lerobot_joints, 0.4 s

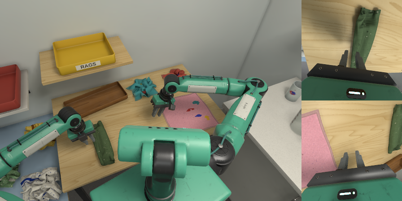R joints 90 72 -88 128 99 -73 -116, 455 -259 93, 6 33 -94, 15 93 34, 24. L joints 88 39 -89 114 93 -81 66, 505 97 65, -3 -17 -98, -15 -97 17, 24. Torso joints 619. Base. Camera -78 112 921, 57 -36 -74, -53 -85 1
{"right_j1.pos": 90.4, "right_j2.pos": 71.6, "right_j3.pos": -88.4, "right_j4.pos": 127.8, "right_j5.pos": 99.1, "right_j6.pos": -73.4, "right_j7.pos": -115.7, "right_grip.pos": 22, "left_j1.pos": 88.5, "left_j2.pos": 38.9, "left_j3.pos": -89.3, "left_j4.pos": 114.0, "left_j5.pos": 93.1, "left_j6.pos": -81.3, "left_j7.pos": 65.8, "left_grip.pos": 22, "t1.pos": 618.6, "forward.pos": 0.0, "left.pos": 0.0, "turn_left.pos": 0.0}

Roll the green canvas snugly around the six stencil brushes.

{"right_j1.pos": 89.7, "right_j2.pos": 63.7, "right_j3.pos": -87.9, "right_j4.pos": 128.0, "right_j5.pos": 96.1, "right_j6.pos": -72.5, "right_j7.pos": -107.3, "right_grip.pos": 0, "left_j1.pos": 87.3, "left_j2.pos": 41.1, "left_j3.pos": -88.4, "left_j4.pos": 114.3, "left_j5.pos": 93.6, "left_j6.pos": -79.4, "left_j7.pos": 63.7, "left_grip.pos": 22, "t1.pos": 618.7, "forward.pos": 0.1, "left.pos": 0.2, "turn_left.pos": 0.0}
